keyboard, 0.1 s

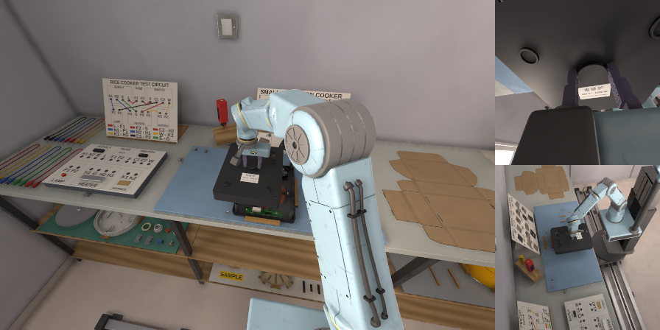R -2 459 520, -1 100 1, 99 1 -17, 39. Base. Camera 599, 0 67 74, 100 0 0

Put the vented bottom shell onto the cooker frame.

> d19 f13 s3 x9
